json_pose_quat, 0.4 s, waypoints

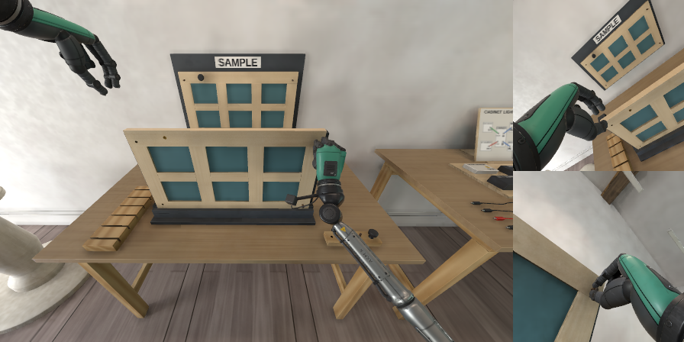R 632 -189 1109, 100 -7 0, 0 0 100, 0, tips 15 33 125, 17 52 126, 6 44 68, -10 41 61, -21 40 55. L 555 332 1286, 30 0 -95, -95 5 -30, 17, tips 15 -31 124, 24 -63 125, 6 -63 125, -10 -40 66, -21 -39 59. Base. Head 0 28. Camera 137 0 1338, 83 0 -56, 0 -100 0
{"right": {"position": [0.632, -0.189, 1.109], "rotation": [0.518, 0.517, 0.480, 0.483], "gripper": 0.000, "thumb": [0.015, 0.033, 0.125], "index": [0.017, 0.052, 0.126], "middle": [0.006, 0.044, 0.068], "ring": [-0.010, 0.041, 0.061], "little": [-0.021, 0.040, 0.055]}, "left": {"position": [0.555, 0.332, 1.286], "rotation": [0.110, -0.680, 0.718, -0.104], "gripper": 0.017, "thumb": [0.015, -0.031, 0.124], "index": [0.024, -0.063, 0.125], "middle": [0.006, -0.063, 0.125], "ring": [-0.010, -0.040, 0.066], "little": [-0.021, -0.039, 0.059]}, "base": [0.000, 0.000, 0.000], "head": [0.000, 0.488]}

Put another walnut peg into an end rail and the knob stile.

{"right": {"position": [0.632, -0.189, 1.108], "gripper": 0.014, "thumb": [0.015, 0.028, 0.124], "index": [0.014, 0.068, 0.126], "middle": [0.006, 0.044, 0.072], "ring": [-0.010, 0.041, 0.062], "little": [-0.021, 0.040, 0.057]}, "left": {"gripper": 0.018, "index": [0.024, -0.064, 0.125], "little": [-0.021, -0.039, 0.060]}}
